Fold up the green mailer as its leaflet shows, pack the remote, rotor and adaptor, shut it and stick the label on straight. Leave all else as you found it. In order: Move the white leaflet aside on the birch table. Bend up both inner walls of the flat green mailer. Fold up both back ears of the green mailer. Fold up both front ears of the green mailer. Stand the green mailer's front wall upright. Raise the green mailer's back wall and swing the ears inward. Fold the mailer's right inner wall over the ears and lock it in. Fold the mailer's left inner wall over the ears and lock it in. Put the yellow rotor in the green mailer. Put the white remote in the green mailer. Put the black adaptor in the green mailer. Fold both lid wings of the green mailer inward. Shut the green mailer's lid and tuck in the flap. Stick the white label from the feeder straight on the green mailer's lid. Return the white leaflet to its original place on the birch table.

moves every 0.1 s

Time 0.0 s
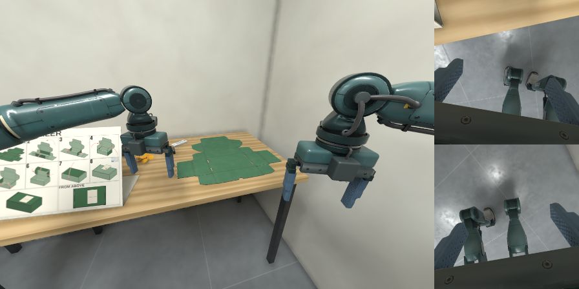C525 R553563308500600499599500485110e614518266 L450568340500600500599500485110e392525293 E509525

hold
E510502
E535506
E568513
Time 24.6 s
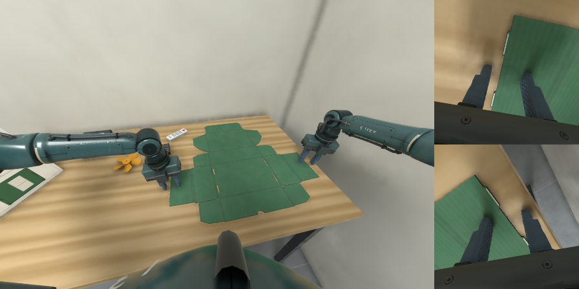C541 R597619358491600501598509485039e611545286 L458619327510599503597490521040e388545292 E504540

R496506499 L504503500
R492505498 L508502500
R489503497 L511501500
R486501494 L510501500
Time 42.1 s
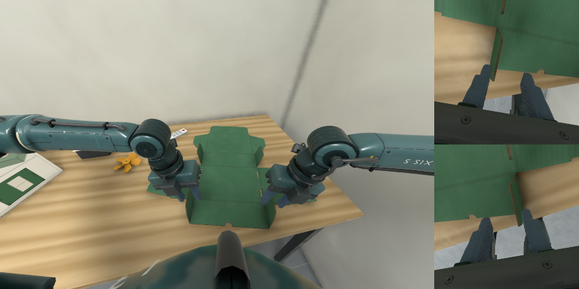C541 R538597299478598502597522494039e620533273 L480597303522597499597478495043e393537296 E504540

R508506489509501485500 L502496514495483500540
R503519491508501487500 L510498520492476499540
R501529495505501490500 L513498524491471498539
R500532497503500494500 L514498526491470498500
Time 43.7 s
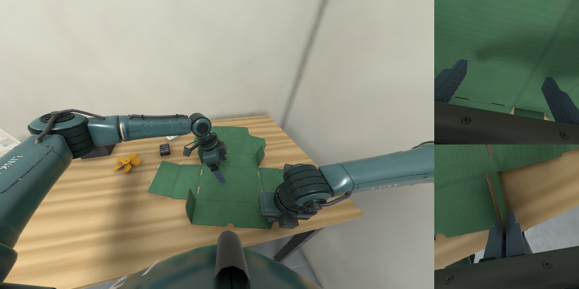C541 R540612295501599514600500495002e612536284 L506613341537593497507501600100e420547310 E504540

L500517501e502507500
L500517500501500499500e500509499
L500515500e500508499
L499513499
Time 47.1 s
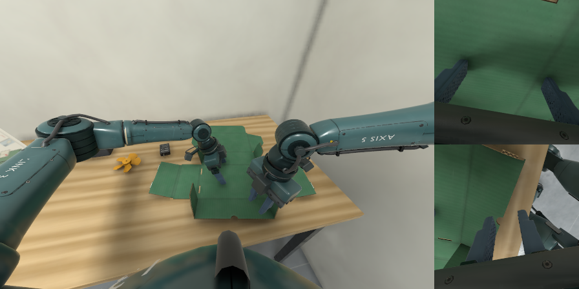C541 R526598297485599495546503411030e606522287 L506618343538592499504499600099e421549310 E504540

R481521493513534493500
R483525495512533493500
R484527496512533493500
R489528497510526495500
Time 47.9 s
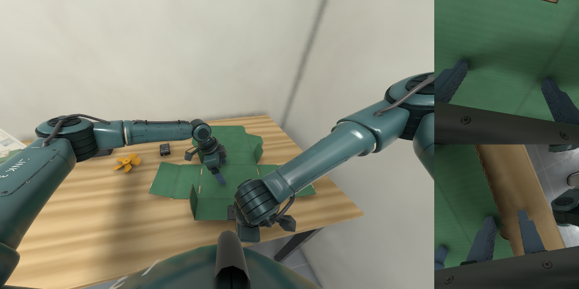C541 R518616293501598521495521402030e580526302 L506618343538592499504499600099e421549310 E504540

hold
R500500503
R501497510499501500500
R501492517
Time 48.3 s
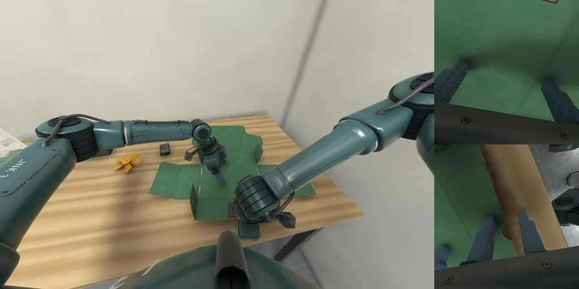C541 R518615296501598520494520402030e581526302 L506618343538592499504499600099e421549311 E504540

R501486519498500500500
R501481515496499500500
R501480517494500500500e510486493
R501484520492500500500e510490494
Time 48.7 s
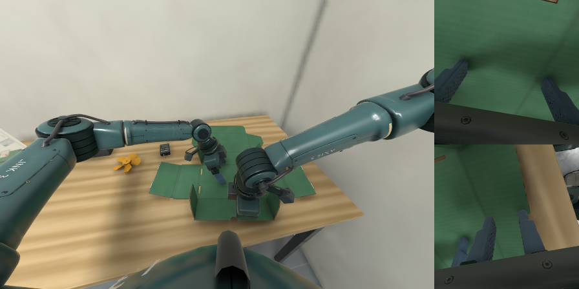C541 R518607303501599514494514401030e585521299 L506618343538592499504499600099e420550310 E504540

R501489522491500501500
R502495522490500501500
R502505520491500501500
R501516518493500501500
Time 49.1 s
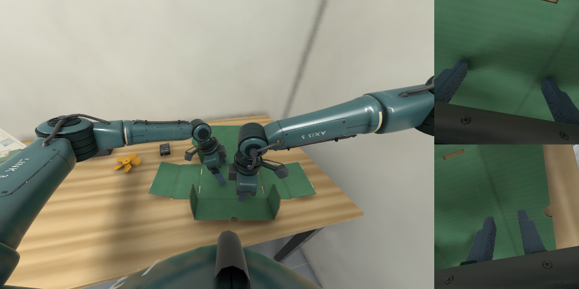C541 R519606312500600500494500400030e587523298 L506618343538592499504499600099e420549310 E504540

R501524512495500500500
R500527506
R500523503
R500519501500500500500
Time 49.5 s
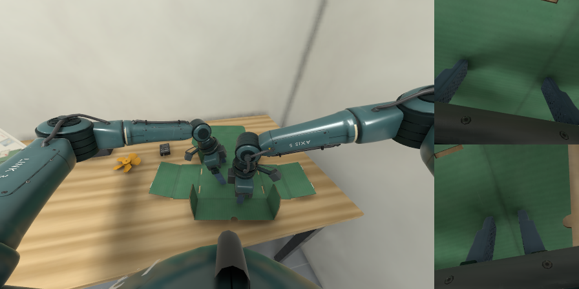C541 R519617314500600497494497400030e586530301 L506618343538592499504499600099e420549310 E504540

R500515500
R500512501
R500510501
hold
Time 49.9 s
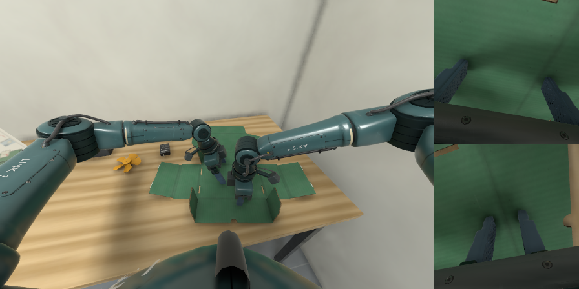C541 R519619315500600497494497400031e585532302 L506618344538592499504499600099e421550311 E504540

hold
R502498500501499500500e500494499
R504487498504497500500
R505477489507496500500
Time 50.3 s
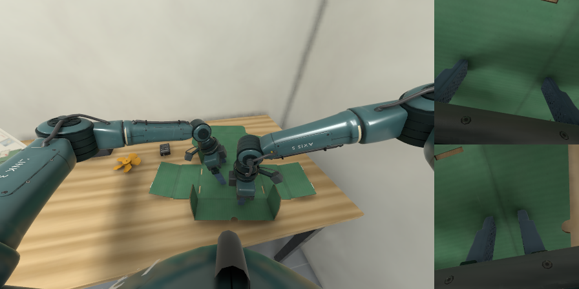C541 R520616314500600500496500400030e586529300 L506618343539592499504499600099e421549310 E504540

R504474479510496500500
R502482470511498500500
R500494465511499500500
R500506470508500500500
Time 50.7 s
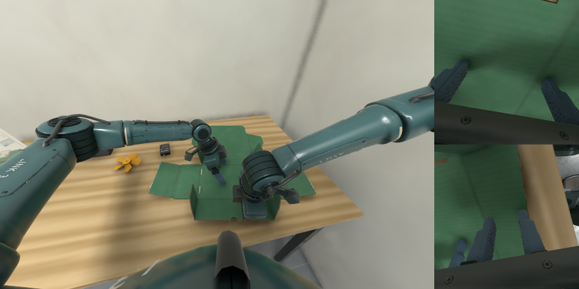C541 R521609300500598518501518402030e588521298 L506618343538592499504499600099e421550310 E504540

R500515480505500500500
R500520491
R500520498501500500500e493511506
R500512501
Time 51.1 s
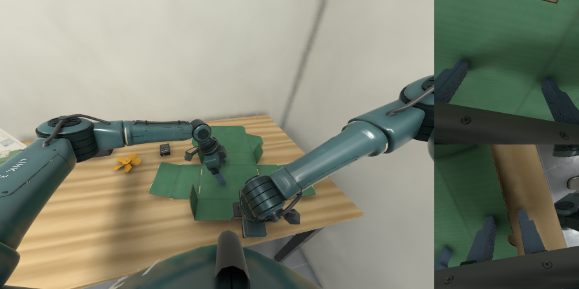C541 R521616296500598521500521402030e584526300 L506618343538592499504499600099e420550310 E504540

hold
hold
R500496508499500500500
R500491516
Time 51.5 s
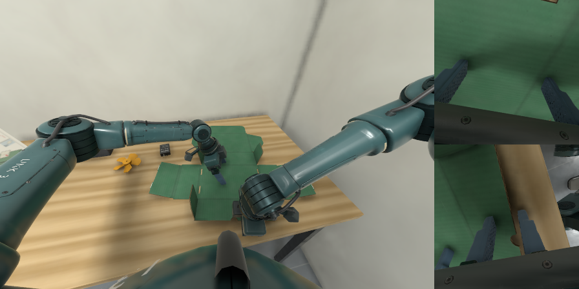C541 R521616298500598521500521402030e584525300 L506618343538592499504499600099e421550310 E504540

R500484518497500500500
R501480518496500500500
R501480523496500500500
R501484527495500500500
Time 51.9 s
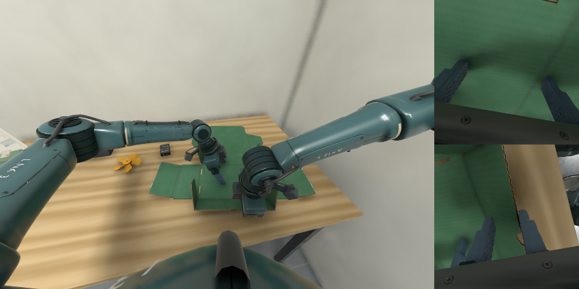C541 R521607304500599512501512401032e588521298 L506618344538592499504499600099e421550311 E504540

R501489529493501500500
R500494528491501500500
R500505525492500500500
R501516521494500500500
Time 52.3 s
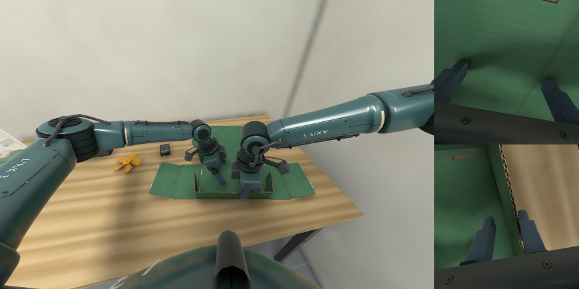C541 R521606314500600500500500400031e589522298 L506618343538592499504499600099e421550310 E504540

R501524515496500500500
R500528509498500500500e493514506
R500526505
R500520502
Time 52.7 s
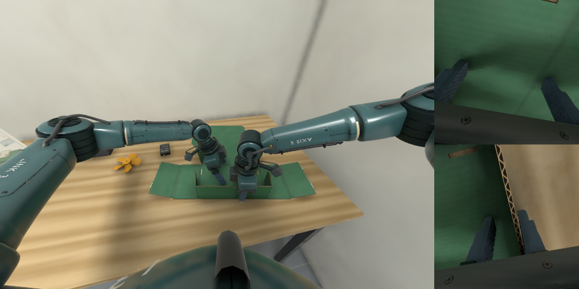C541 R521617317500600497500497400031e586528300 L506618343538592499504499600099e421550310 E504540

R500516501
R500514501
R500509501
R501509501
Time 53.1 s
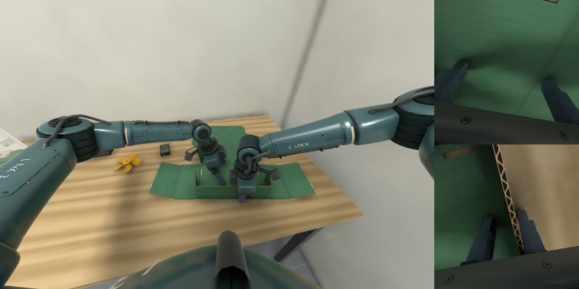C541 R520619317500600498500498400030e585530301 L506618344538592499504499600099e421550311 E504540

hold
hold
L499502497499501503500
L498492503499500505500
L493486519500497510500
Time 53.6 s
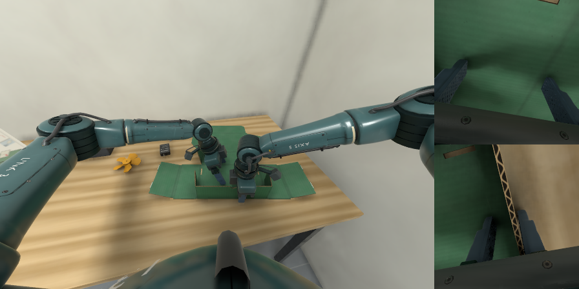C541 R520619317500600498500498400030e585530301 L506617344535594498504500600100e422548311 E504540

L487486534500496514500
L479493539500497515500
L472499538500499515500
L465501529500500513500e511492502
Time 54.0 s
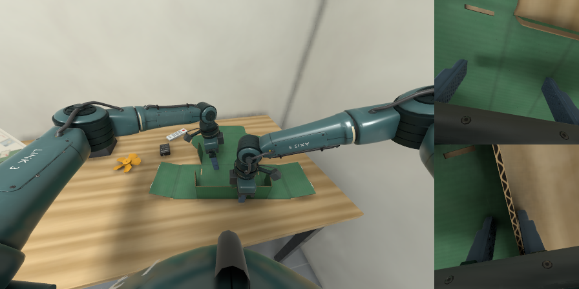C541 R521619317500600498500498400030e585530301 L497613359514599500499501600100e432544313 E504540

L460502519500500511500e498492500
L463502510501500509500
L473502503500500506500
L486500495500500503500
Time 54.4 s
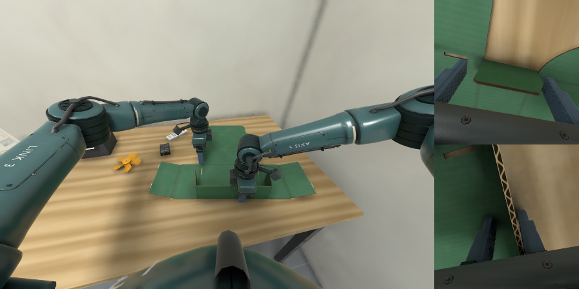C541 R521619317500600498500498400030e586530301 L482613364501600500499500600100e429541313 E504540

L495498490
L500494490
L500490493
L501489491
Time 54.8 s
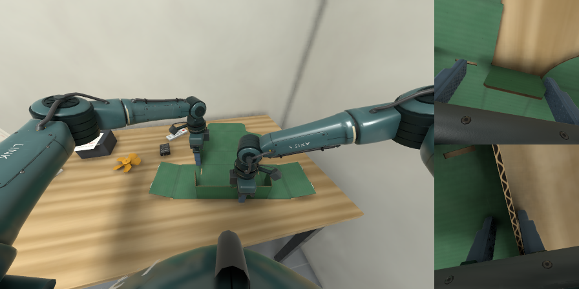C541 R521619317500600498500498400030e585530301 L480609360500600501499499600101e425538312 E504540

L501489489
L501488486
L501488484498501500487
L501489482e492490497
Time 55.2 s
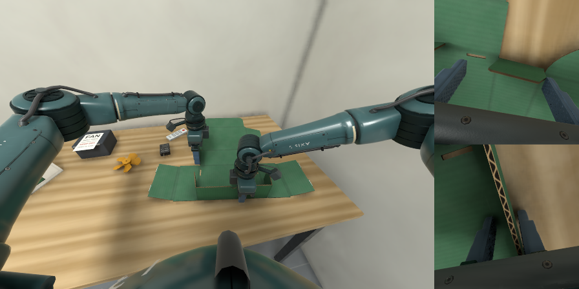C541 R521619317500600498501498400030e585530301 L480603356500600502500498600099e421535311 E504540

L501491480498500500471e491489496
L501492481
L500494482
L500496481
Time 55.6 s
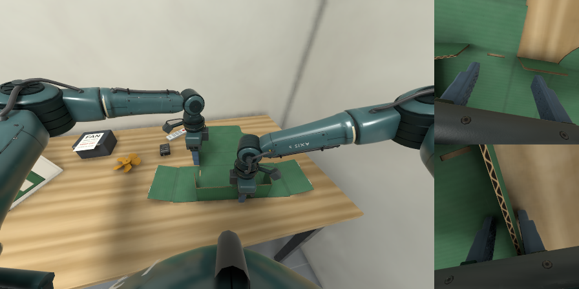C541 R521619317500600498501498400030e585530301 L481600348500600501500499600070e417531309 E504540

L500500481499500500500
L501504481
L500506483
L500507486
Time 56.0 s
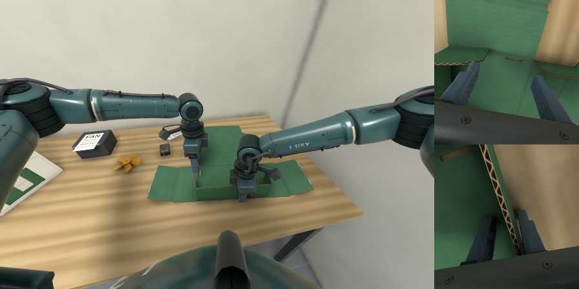C541 R520619317500600499501499400030e585530301 L481600338500600500500500600070e414531308 E504540

L501507489
L503507490
L506509490
L511512491
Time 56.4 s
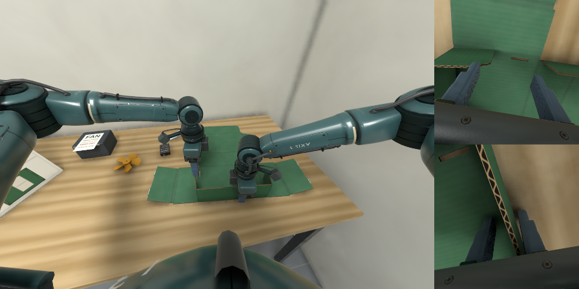C541 R521619317500600499501499400030e586530301 L482600335500600501500499600068e413531308 E504540

L513514492
L509514493
L503513494
hold
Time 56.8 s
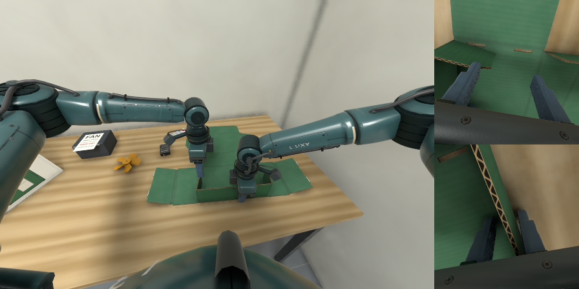C541 R520619317500600499501499400030e585530301 L485601335501600500500500600068e416532309 E504540

hold
R501506500499498500500 L499512498e502502501
R501503500500495500470 L499511501e502502501
R501501499500494500500 L499510501e502502501
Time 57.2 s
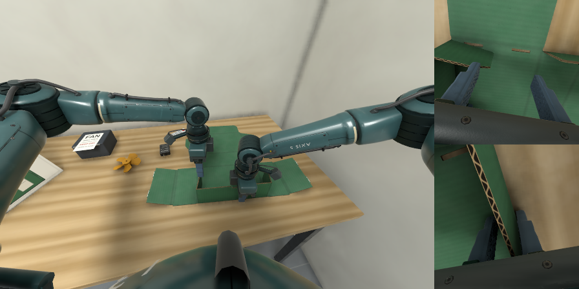C541 R521619317500600500504500400026e586530301 L485601335501600500500500600069e416531309 E504540

R500498497500494500500
R501497496
R501497493500499500500
R500497496501500500500
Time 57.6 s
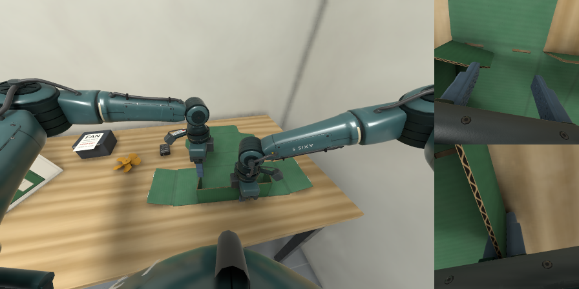C541 R521618314500600499510499401002e586529300 L485601335501600499500501600069e417531309 E504540

hold
L499509500
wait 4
R499498501
hold
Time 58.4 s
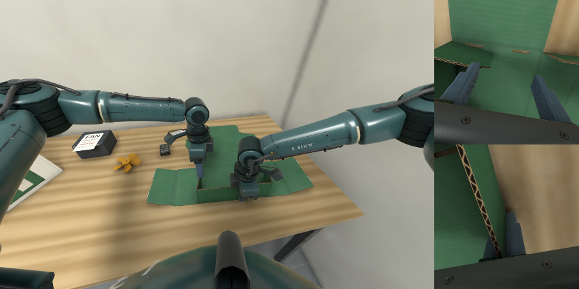C541 R521618314501600498511498401002e586529300 L485601335500600498500502600069e417531309 E504540

hold
L498497500
L497486502502500500531
R498499499501503501500 L496481515502501500500
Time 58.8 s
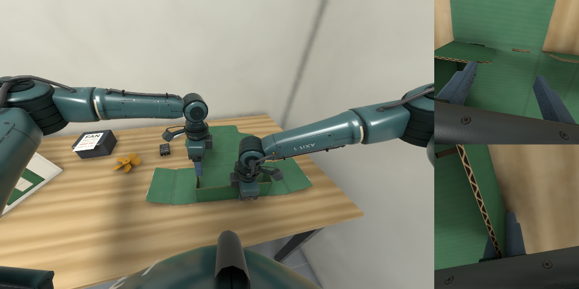C541 R520617314499600501510501401002e586528300 L484597336500600499500501600080e416530308 E504540

R497501497499505499500 L495484530501502500500
R494501496499506499500 L494491542500503500500
R493501495499508499500 L494497548500504500500e517504506
R492501495499508499500 L494502545500504500500e519505506
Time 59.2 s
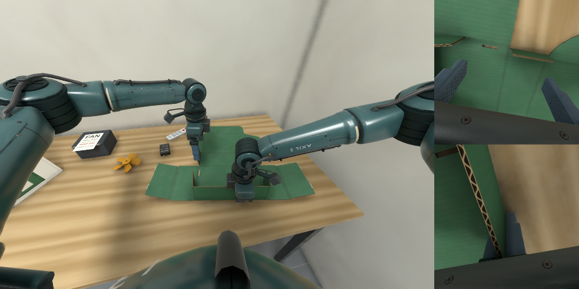C541 R518617312500600501500501400002e584528301 L481594354500600499505501600100e421530310 E504540

R493501495499508500500 L495508538501504500500e520508507
R494501496499506500500 L497518524e512512504
R495501497499504499500 L499525510e506514503
L500528503e503514502
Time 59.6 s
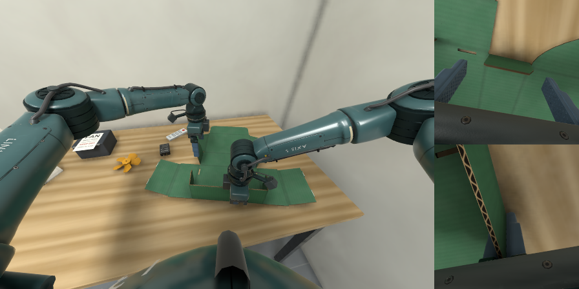C541 R515617311500600500492500400002e582529302 L480602363500600500508500600100e426535312 E504540

R500501499500501500500 L500528501e502512501
R500504499 L500527500
R500507500 L500524500
R500509500 L500513500
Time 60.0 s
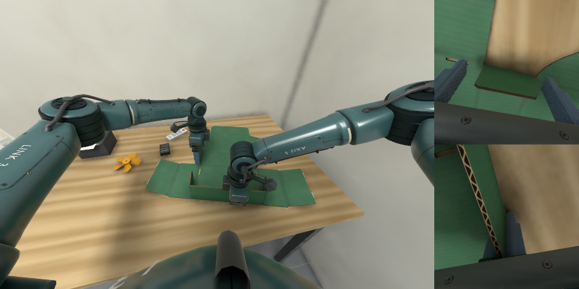C541 R515618311500600501492501400002e582529302 L480613363500600500508500600100e427540312 E504540

R500509500 L500505500
R500510500
hold
hold
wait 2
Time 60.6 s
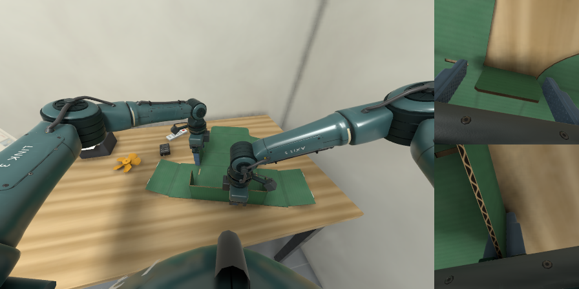C541 R515618311500600501492501400002e582529302 L480613363500600500508500600100e427541313 E504540

L499501502
hold
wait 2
R501512500
R502514501 L500500500
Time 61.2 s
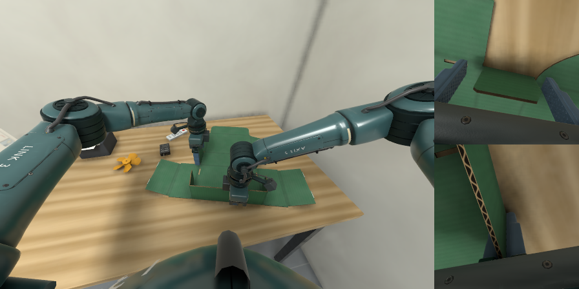C541 R515618311500600501492501400002e582529302 L480613363500600500508500600100e428541313 E504540

R502515501 L499496498499501500500
L498493495
L498491494
L499490495
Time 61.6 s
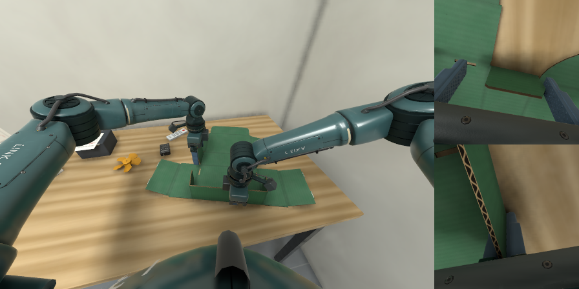C541 R515618311500600501492501400002e582529302 L479610361500600500509500600101e425539312 E504540

L500489494
L500490491500501500496
L499490488
L499490486
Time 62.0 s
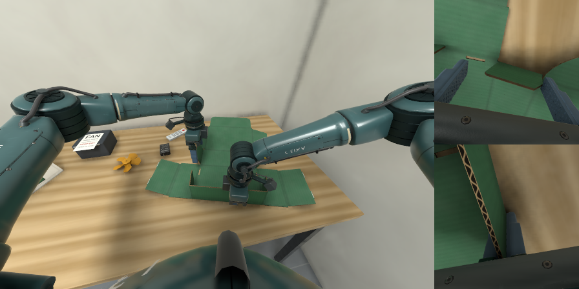C541 R515618311500600501492501400002e582529302 L479603357500600502509498600098e422536311 E504540

L498491483
L499493483
L499498488
hold
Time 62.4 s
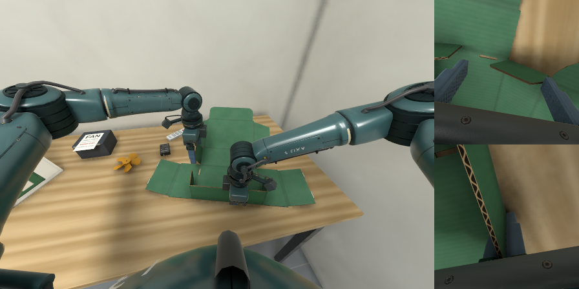C541 R515618311500600501492501400002e582529302 L479600353501600503509497600098e418533310 E504540

hold
hold
L499503490497500501472e498497499
L498500483e494493497
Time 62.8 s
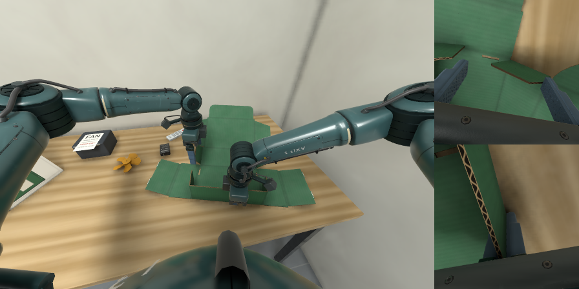C541 R515618311500600501492501400002e582530302 L479599351500600503509497600094e417532309 E504540

L497501479
L497505479
L497509479
L497512480
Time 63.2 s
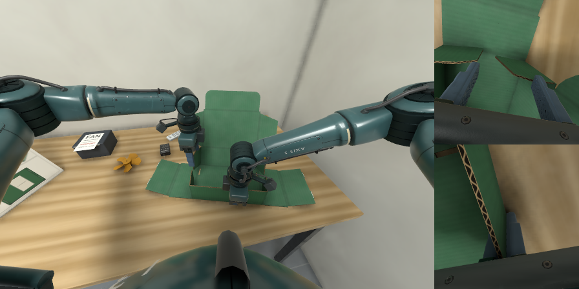C541 R515618312500600501492501400002e582530303 L478597343500600504509496600070e413530308 E504540

L497513482
L498515484
L499515486
L499516488
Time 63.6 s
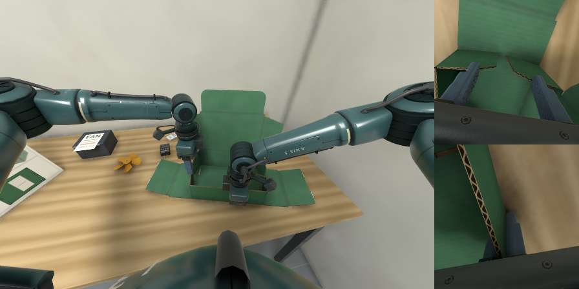C541 R515618312500600502492502400002e582530303 L477599337500600503509497600069e410530306 E504540

L503516492
L508516495
L512516496
L511518496
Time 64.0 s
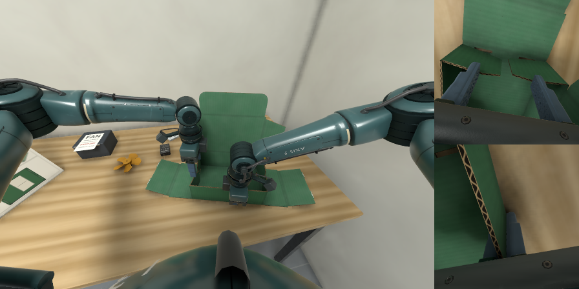C541 R515619312500600501492501400002e582530303 L481600335500600502509498600069e412531307 E504540

L507518497
hold
hold
hold
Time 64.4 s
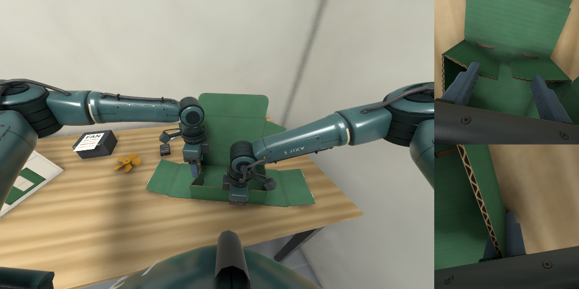C541 R515618312499600501492501400002e582530303 L482600334501600501509499600069e413531308 E504540

R502507501499501499519
R501501501
R501500501
R500496502500500500518
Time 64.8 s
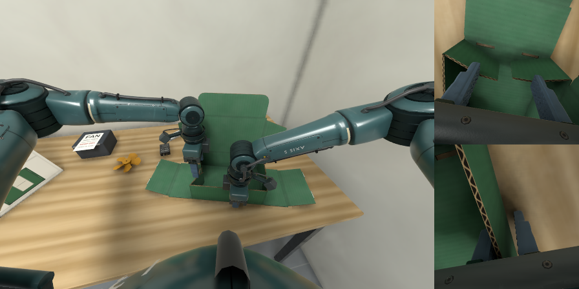C541 R515618311500600500491500400025e582530302 L483600334501600501509499600069e413531308 E504540

R500485502e503486497
R500471502
R501456502
R505448503501498501470
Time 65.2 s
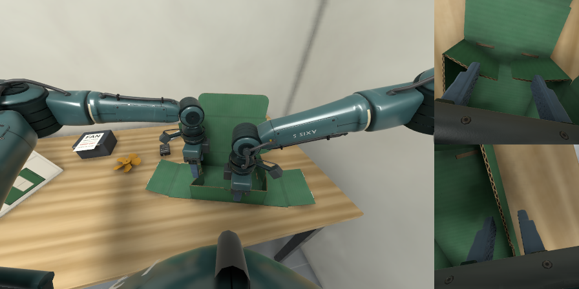C541 R516603312500600500491500400030e584522300 L483600334501600502509498600069e413531308 E504540

R522458506505490503500
R542475509509482505500
R555487511512477507500
R558493512513474508500e569514445
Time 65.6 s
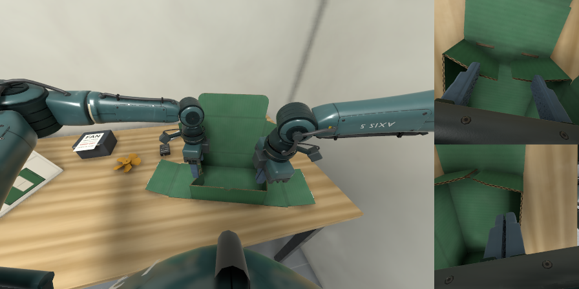C541 R534592315488598514518516403000e605519286 L483600334501600502509498600069e413531308 E504540

R558496512513474508500e563522437
R558497512514474508500e553527432
R557501513513474508500
R555504516513475507500
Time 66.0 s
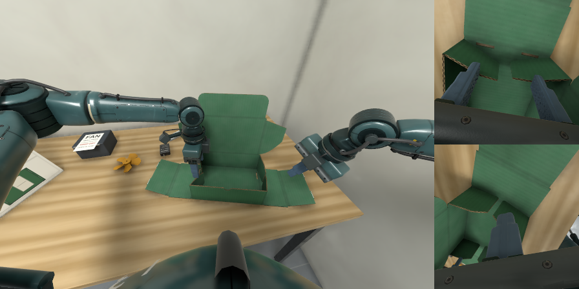C541 R559591320468591525549539422000e628530258 L483600334501600502509498600069e413531308 E504540

R553508520512476507500
R551512522512477507500
R549515522512477506500
R544517521511479506500
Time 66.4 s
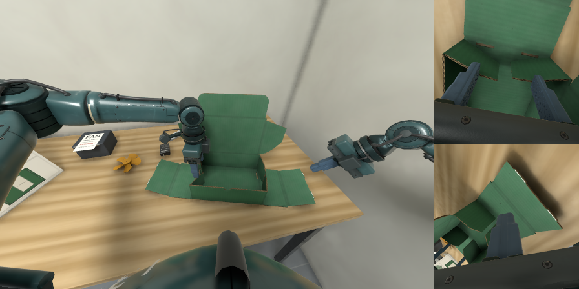C541 R578595328451583527564555447000e633538245 L483600334501600502509498600069e413531308 E504540

R531522516508484504500
R517527511505491502500
R505530507502496500500
R499531505e498504512
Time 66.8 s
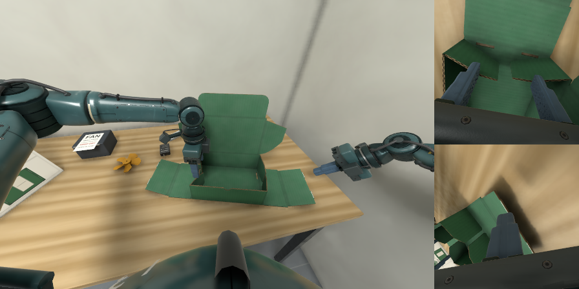C541 R587607333443578525569562462000e632541249 L483600334501600502509498600069e413531308 E504540

R496530504e498502511
R497527503500500500500
R498518502
hold
